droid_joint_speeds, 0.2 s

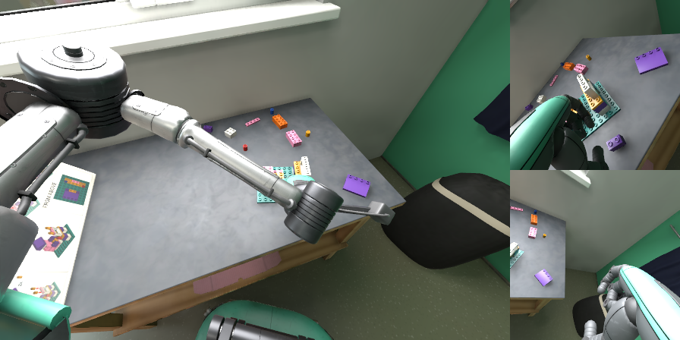R joints 62 113 -17 138 103 -71 40, 380 -298 355, 1 0 -100, 100 0 1, 28, tips 16 17 107, 16 76 108, 7 43 74, -10 40 66, -22 40 59. L joints 104 17 -112 122 46 -87 119, 406 -27 74, 0 0 -100, -99 -10 0, 17, tips 16 -23 106, 17 -67 107, 7 -44 74, -10 -40 66, -21 -39 59. Torso joints 173. Base. Head 12 40. Camera 175 17 508, 59 16 -79, 20 -98 -5

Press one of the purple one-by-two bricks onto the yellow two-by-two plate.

[0.01, 0.00, -0.01, 0.00, 0.00, 0.00, 0.00, 0.71, 0.000, 0.000, 0.000, 0.000, 0.000, 0.000, 0.000, 0.000, 0.000, 0.000, 0.000, 0.000, 0.000, 0.000, 0.000, -0.11, -0.04, -0.09, -0.08, -0.13, 0.04, 0.03, 0.86, 0.003, -0.005, 0.000, 0.000, 0.000, 0.000, 0.000, 0.000, 0.000, 0.000, 0.000, 0.000, 0.000, 0.000, 0.000, 0.000, 0.000, 0.000, 0.00, 0.00, 0.00]
